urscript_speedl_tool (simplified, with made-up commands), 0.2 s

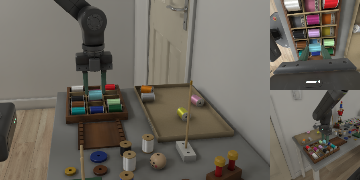R -124 393 961, 0 100 0, 98 0 18, 42. Base. Camera 471, 0 38 93, 100 -1 0

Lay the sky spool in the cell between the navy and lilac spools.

speedl(in_tool([0.005, 0.002, 0.073, 0.00, 0.00, 0.00]), a=5)
rq_move(164)
set_base([0.000, 0.000, 0.00])
